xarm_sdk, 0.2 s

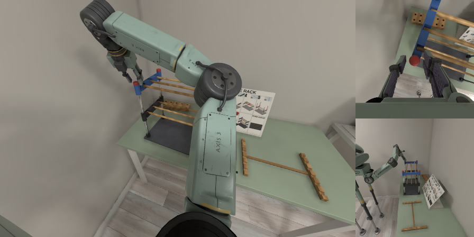R 676 403 411, 48 14 -87, 27 -96 0, 42. Base. Camera 236 29 623, 72 26 -64, 34 -94 0
arm.set_servo_cartesian([676.0, 403.4, 411.5, 179.9, -30.0, 16.0])
arm.set_gripper_position(295)
base.move(0.0, 0.0, 0.0)

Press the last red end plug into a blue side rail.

arm.set_gripper_position(294)
base.move(0.1, -0.1, 0.0)
